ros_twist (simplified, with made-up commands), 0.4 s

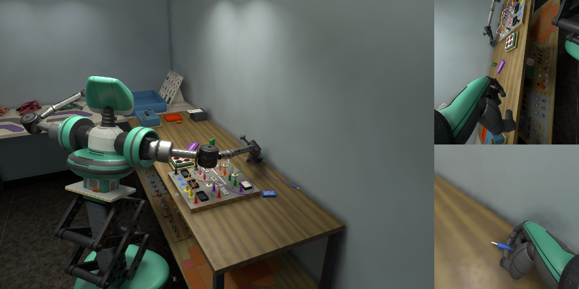R 630 -567 797, 17 44 -88, 93 -36 0, 0, tips 18 35 106, 19 56 107, 7 44 65, -10 41 57, -21 40 52. L 433 293 1004, 41 5 -91, -11 99 1, 19, tips 17 -24 107, 17 -70 108, 7 -44 74, -10 -40 66, -21 -39 59. Base. Camera -1002 -1046 1667, 84 36 -41, 39 -92 0

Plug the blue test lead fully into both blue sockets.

right_twist: {linear: {x: -0.008, y: 0.031, z: 0.152}, angular: {x: -0.09, y: -0.24, z: 0.21}}
right_gripper: {position: 0.000}
right_thumb: {thumb_x: -0.003, thumb_y: -0.025, thumb_z: 0.017}
right_index: {index_x: -0.005, index_y: 0.019, index_z: 0.018}
right_middle: {middle_x: 0.000, middle_y: 0.003, middle_z: -0.002}
right_ring: {ring_x: 0.000, ring_y: 0.003, ring_z: -0.005}
right_little: {little_x: -0.001, little_y: 0.002, little_z: -0.002}
left_twist: {linear: {x: 0.000, y: 0.000, z: 0.000}, angular: {x: 0.00, y: 0.00, z: 0.00}}
left_gripper: {position: 0.025}
left_thumb: {thumb_x: 0.000, thumb_y: -0.001, thumb_z: -0.003}
left_index: {index_x: 0.000, index_y: 0.000, index_z: 0.000}
left_middle: {middle_x: 0.000, middle_y: 0.000, middle_z: 0.000}
left_ring: {ring_x: 0.000, ring_y: 0.000, ring_z: 0.000}
left_little: {little_x: 0.000, little_y: 0.000, little_z: 0.000}
cmd_vel: {linear: {x: 0.000, y: 0.000}, angular: {z: 0.000}}
